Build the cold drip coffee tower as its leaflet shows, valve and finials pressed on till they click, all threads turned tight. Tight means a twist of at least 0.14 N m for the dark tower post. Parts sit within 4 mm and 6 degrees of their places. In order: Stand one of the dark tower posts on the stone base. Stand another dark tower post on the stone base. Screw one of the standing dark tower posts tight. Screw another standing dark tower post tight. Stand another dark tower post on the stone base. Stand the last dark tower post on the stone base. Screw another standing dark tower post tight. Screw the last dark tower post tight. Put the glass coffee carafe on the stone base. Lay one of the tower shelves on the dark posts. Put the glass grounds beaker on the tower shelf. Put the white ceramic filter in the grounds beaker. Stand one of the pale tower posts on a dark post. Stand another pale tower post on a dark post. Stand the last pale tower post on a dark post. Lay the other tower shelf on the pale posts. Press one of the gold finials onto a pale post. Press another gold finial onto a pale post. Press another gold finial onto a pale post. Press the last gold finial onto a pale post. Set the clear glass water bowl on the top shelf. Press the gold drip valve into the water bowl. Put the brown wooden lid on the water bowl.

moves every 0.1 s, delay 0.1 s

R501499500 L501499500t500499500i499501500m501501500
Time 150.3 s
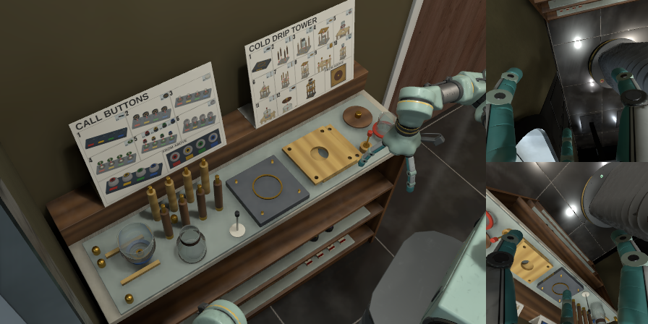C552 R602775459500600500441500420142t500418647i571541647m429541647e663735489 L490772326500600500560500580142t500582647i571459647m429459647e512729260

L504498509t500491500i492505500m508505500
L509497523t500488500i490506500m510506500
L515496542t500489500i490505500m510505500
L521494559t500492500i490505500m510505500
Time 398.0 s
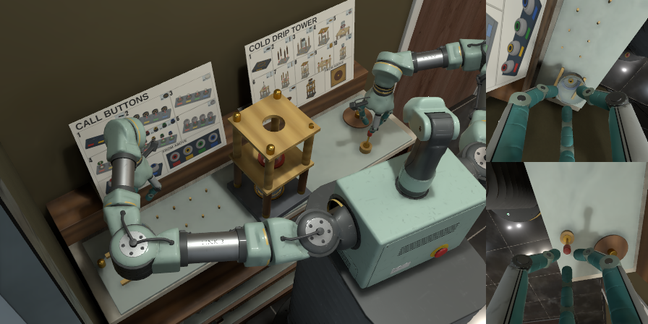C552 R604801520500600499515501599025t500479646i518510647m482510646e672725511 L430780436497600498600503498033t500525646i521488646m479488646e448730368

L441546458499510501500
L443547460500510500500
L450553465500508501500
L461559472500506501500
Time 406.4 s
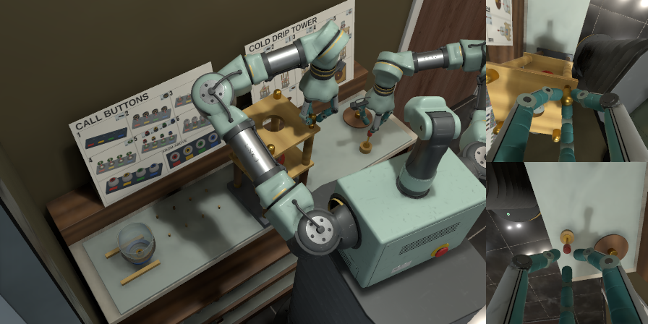C552 R604801520500600499515501599025t500479646i518510647m482510646e672726511 L546742474497600498598503480015t500515645i514492645m487492645e486701450

hold
L500501498
L500503497
L500507497
L500510498
L499513498
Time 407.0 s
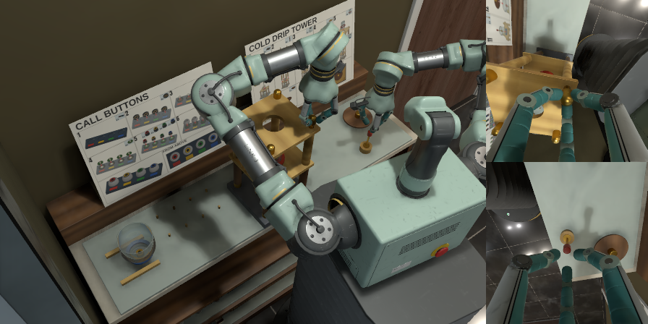C552 R604801520500600499515501599025t500479646i518510647m482510646e672726511 L546743474496600498598503480015t500515645i514492645m487492645e485702450

L499515498
L499515498
L500513499
L499512499
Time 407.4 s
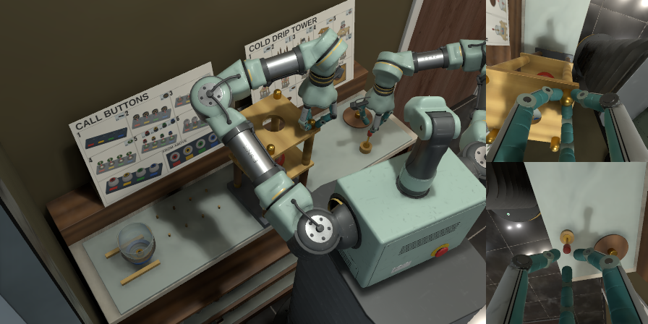C552 R604801520500600499515501599025t500479646i518510647m482510646e672726511 L546747473497600498598503480015t500515644i514492645m487492645e485705451

L499511499
hold
hold
L499506499
L499502498
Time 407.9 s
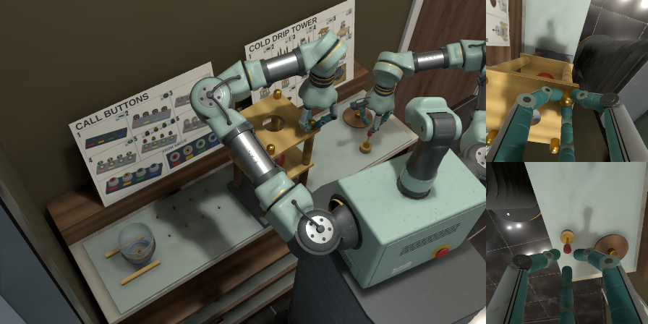C552 R604801520500600499515501599025t500479646i518510647m482510646e672726511 L546748473497600499598503481015t500515644i514492644m487492644e484705451

L500498498
L500495498
L500494498
hold
